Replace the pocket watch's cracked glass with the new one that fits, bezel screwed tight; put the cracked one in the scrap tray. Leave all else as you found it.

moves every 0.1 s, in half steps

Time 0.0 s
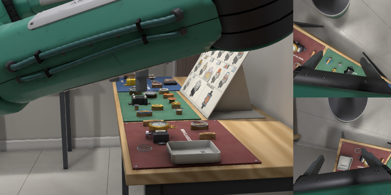C513 R490538432501600500451500587110e523496346 L461541531500600500451500587110e381500576

R499498498 L499498498
R499500503500514500500
R502502508500538500495
R507504519500568500500
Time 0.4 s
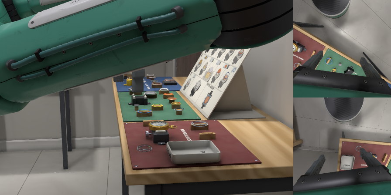C513 R491538434501600500468500595105e523496347 L461541531500600500451500587110e381500576

R509504529500594500496e497476521
R514508538500608500500e496470529
R515510546500614500497e498472537
R518512551502614499500e498476543
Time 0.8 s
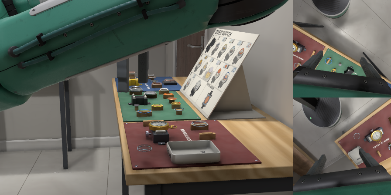C513 R494540441500600500534500594098e522490353 L461541531500600500451500587110e381500576

R520514555501614497496e498476547
R520516555500614500500e497476550
R520516555500614500497e497480550
R521516552502614499500e495480549
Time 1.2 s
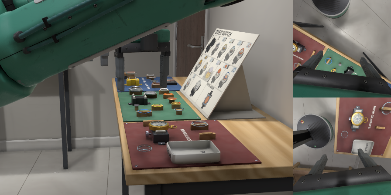C513 R498544455500600499596500528091e522485363 L461541531500600500451500587110e381500576

R521518552502614499496e493480550
R521518552500614500500e491480551
R519520553500614500497e491482555
R519522553502614499500e488482554
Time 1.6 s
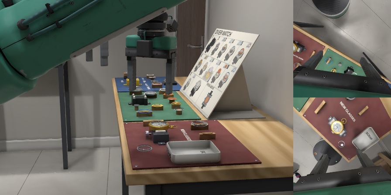C513 R503549466500600500586500449084e520480374 L461541531500600500451500587110e381500576

R520524550501614497497
R519528549499614498500
R518530547500616500496
R515534541500616500500
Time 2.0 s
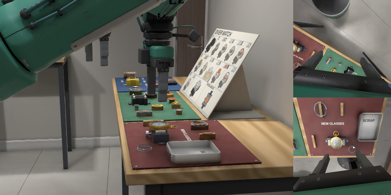C513 R507555477500600499519499402077e517477385 L461541531500600500451500587110e381500576

R514536533500614500497e485490547
R509536524502612499500e482486542
R507530514502612499500
R503524505500600500500
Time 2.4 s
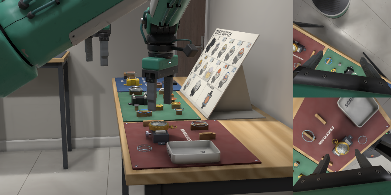C513 R509563482500600500442500419074e513474394 L461541531500600500451500587110e381500576

R501516502500578500500 L498498496
R499508498500546500500
R499502498500520500497
R498500496500504500497
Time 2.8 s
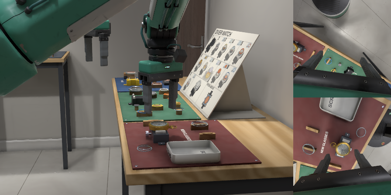C513 R509565482500600500421500439071e511472396 L461541531500600500451500587110e381500576

hold
hold
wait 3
R500498496
R499496494
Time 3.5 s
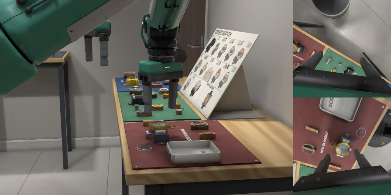C513 R509565482500600500421500439071e511472396 L461541531500600500451500587110e381500576

hold
R498498496
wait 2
R496508497
R495522498500500500493
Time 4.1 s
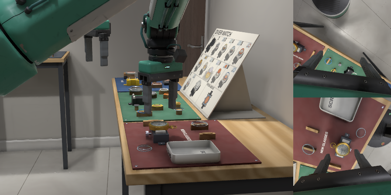C513 R509565482500600500421500439071e511472396 L461541531500600500451500587110e381500576

R495532498
R497532499
R498526496
R498522496
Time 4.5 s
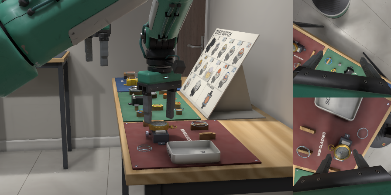C513 R508571482500600500421500438064e512475398 L461541531500600500451500587110e381500576

R498516496
R499510498501500497497
R499504498
hold
